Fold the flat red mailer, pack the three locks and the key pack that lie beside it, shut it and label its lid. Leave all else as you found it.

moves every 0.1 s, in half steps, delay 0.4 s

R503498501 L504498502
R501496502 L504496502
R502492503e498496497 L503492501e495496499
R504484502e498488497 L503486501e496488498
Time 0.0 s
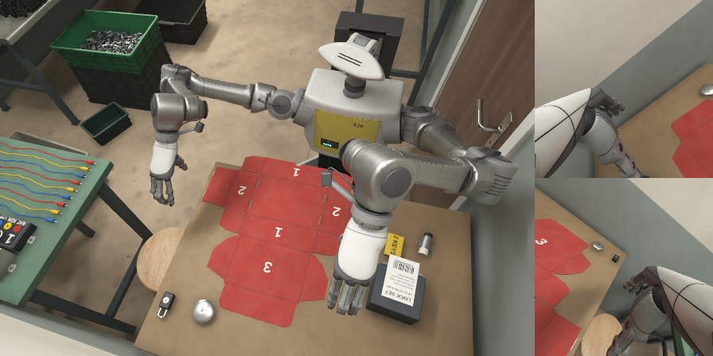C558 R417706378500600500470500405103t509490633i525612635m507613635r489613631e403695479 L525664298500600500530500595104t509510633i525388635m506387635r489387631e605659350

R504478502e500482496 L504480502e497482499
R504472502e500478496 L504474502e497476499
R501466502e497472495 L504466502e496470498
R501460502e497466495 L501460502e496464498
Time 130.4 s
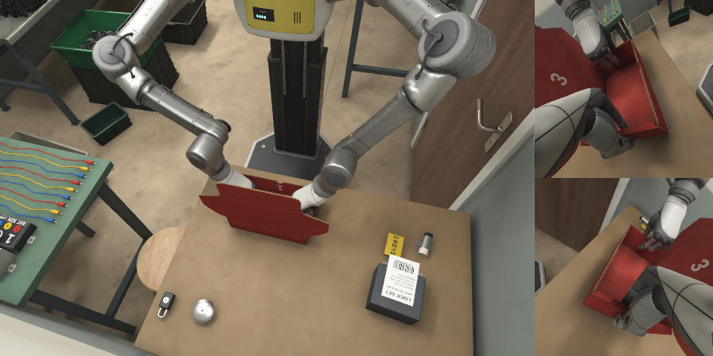C558 R461729377483598504590517461001t516533634i518554634m507549568r489546561e387639437 L514726362521597494597479508002t516467634i518445634m507452570r489455561e580605389

Rt501517495 L503504493500500500500t501483495i502511496 B538527500
Rt501518495 Lt502483495 B540528500
Rt501518494 Lt502483495 B538526500
Rt502518494 L497494511t502482494 B531522499
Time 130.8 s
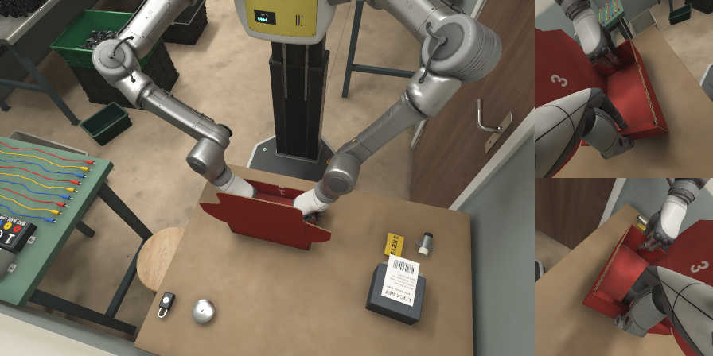C558 R463728370483599504590517461001t516533634i518554634m507549568r489546561e389639431 L516726355522597493597479508002t516467634i518445634m507451568r489453560e582605383

Rt502518494 Lt502482494 B521515499
Rt502518494 Lt502482494 B510507500
Rt502518494 Lt502482494
Rt502518494 Lt502482494
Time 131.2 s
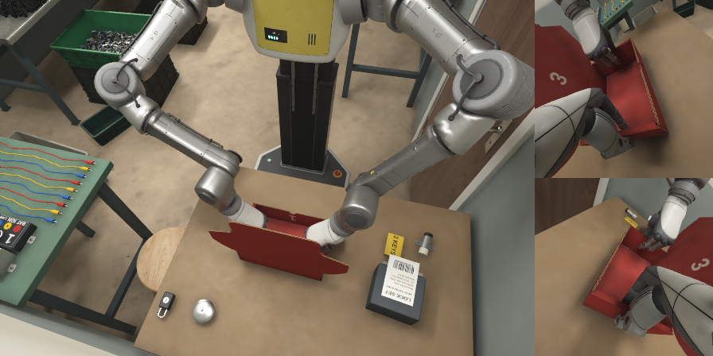C558 R471729348483598504590518461002t516533634i518554634m507549568r489546561e395639412 L524727333522597494597479508002t516467634i519446634m507451568r489453560e589605363

Rt502518494 Lt502482494
Rt502518494 Lt502482494
Rt502518494 Lt502482494
Rt502518494 Lt502482494
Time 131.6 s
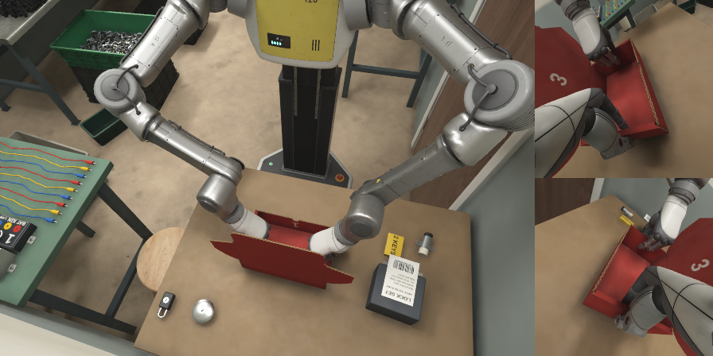C558 R472728345483598504590517461001t516533634i518554634m507549568r489546561e397639406 L525726330522597493597479508002t516467634i519446634m507451568r489453560e592605357

Rt502518494 Lt502482494
Rt502518495 Lt502482494
Rt502518495 Lt502482494i502510495
Rt502518494 Lt502482494
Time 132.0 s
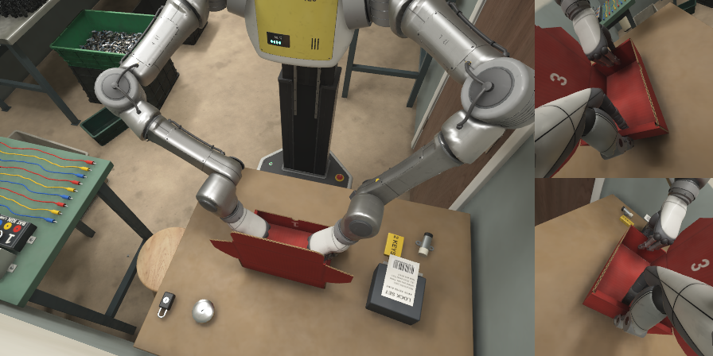C558 R472729345483598504590517461001t516533634i518554634m507549568r489546561e398639405 L525727330522597494597479508002t516467634i519446634m507451568r489453560e591605357

Rt502518494 Lt502482495e502512499
Rt502518494 Lt502482495i501510496e521528504
Rt502518494 Lt502483495e536540509
R503498505t502518494 Lt502483495e539552511
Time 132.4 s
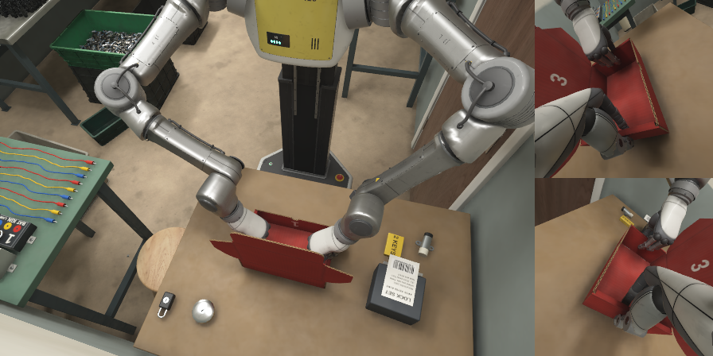C558 R472729345483598504590517461002t516533634i518554634m507549568r489546561e397639405 L525726330522597493597479508002t516467634i519446634m507451568r489453560e591605357

Rt502518495i502490496 Lt502482495e539558514
Rt502518495 Lt502482495e538566517
Rt502518495 Lt502482494e538576521
Rt502518494 Lt502482494e536580525
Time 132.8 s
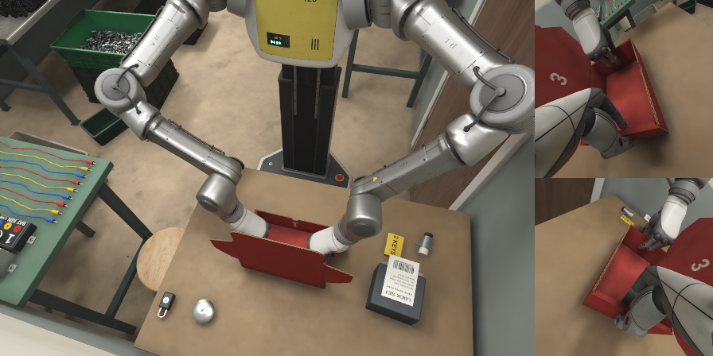C558 R472729345483598504590517461001t516533634i518554634m507549568r489546561e397640405 L525727330522597493597479508002t516466634i519445634m507451568r489453560e597611358

Rt502518494 Le531584528
Rt502518494 Le523586531
Rt502518494 Le517586532
Rt502518494 Le509592534
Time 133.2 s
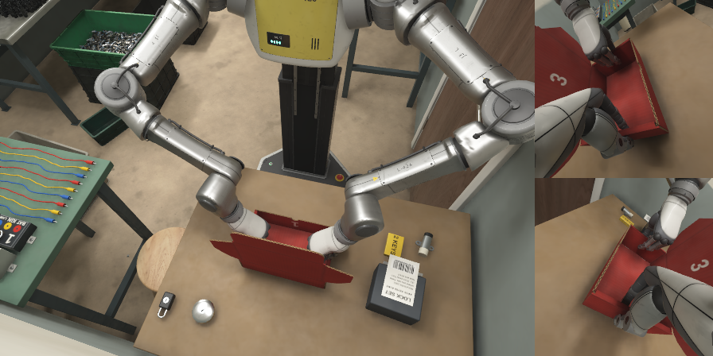C558 R472729345483598504590517461001t516534634i519554634m507549568r489546561e397639405 L525727330522597494597479508002t516466634i519445634m507451568r489453560e607624363

Rt502518494 Le502598538
Rt502518494 Le492598542
Rt502518494 Le482598544
Rt502518494 Le471600545
